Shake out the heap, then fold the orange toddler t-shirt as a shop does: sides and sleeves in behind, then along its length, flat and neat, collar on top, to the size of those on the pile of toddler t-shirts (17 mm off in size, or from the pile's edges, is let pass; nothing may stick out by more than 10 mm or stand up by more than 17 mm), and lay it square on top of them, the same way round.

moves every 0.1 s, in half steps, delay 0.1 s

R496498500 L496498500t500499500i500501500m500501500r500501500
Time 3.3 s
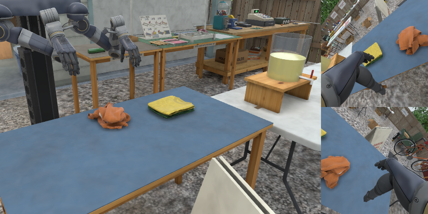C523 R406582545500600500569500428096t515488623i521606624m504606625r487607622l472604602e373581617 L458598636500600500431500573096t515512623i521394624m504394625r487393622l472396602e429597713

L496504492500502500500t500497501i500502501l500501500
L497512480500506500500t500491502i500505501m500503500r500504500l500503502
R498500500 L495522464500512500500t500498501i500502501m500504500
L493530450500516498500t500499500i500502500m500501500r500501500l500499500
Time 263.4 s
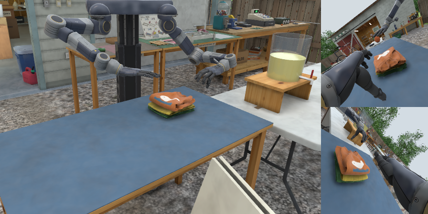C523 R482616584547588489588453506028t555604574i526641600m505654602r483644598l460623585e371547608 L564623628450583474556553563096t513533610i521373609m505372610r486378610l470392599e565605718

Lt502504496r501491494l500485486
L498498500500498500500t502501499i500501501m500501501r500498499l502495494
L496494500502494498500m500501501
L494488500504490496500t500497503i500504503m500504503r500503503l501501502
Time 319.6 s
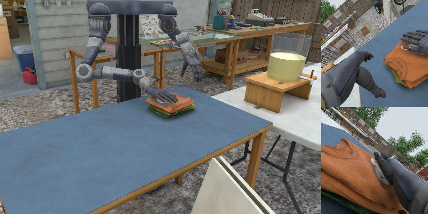C523 R510644592534587466562451438030t556603575i527643597m504653602r483645598l460623585e395610625 L545616629495599489444506583096t515518620i521388621m504388622r488387618l472391599e561608718

R454474501500490500500e446470491
R452480501500488500500e442464491
R450482501500488500500e442460493
R448484501500488500500e442458495
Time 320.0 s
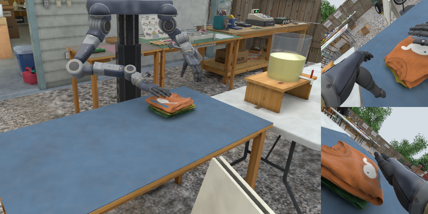C523 R499639592537587468566451444030t556603575i527643597m504653602r483645598l460623585e382603624 L545616629495599489444507583096t515518620i521388621m504388622r488387618l472391599e561608718

R446486501500488500500e442454499
R444490501500488500500
R444492501500488500500t500501500
R446492501500490500500
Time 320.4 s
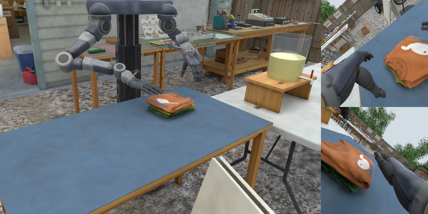C523 R488636592540587471571451450030t556603575i527643597m504653602r483645598l460623585e369593625 L545616629495599489444506583096t515518620i521388621m504388622r488387618l472391599e561608718

R450494499500490500500
R462496501502492500500t500500499
R474500501502496502500t500500499
R488500502t499500500
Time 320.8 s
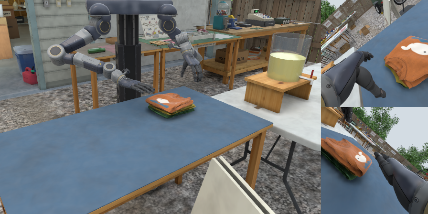C523 R477635592542587475575451455029t556604574i527643597m504653602r483645598l460623585e361586628 L545616629495599489444507583096t515518620i521388621m504388622r488387618l472391599e561608718

Rt500500501
hold
hold
hold
